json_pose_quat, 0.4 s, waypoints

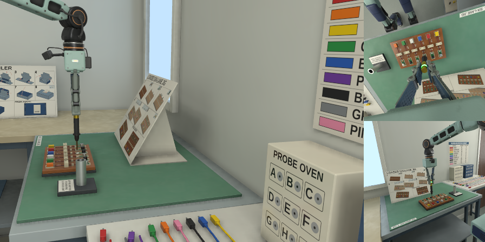R 442 186 180, 0 0 -100, 0 100 0, 16. Base. Camera 396 -974 374, 33 92 -20, 94 -33 3
{"arm": {"position": [0.442, 0.186, 0.180], "rotation": [0.001, -0.002, 1.000, 0.000], "gripper": 0.016}, "base": [0.000, 0.000, 0.000]}

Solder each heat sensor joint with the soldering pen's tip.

{"arm": {"position": [0.442, 0.160, 0.190], "gripper": 0.000}}
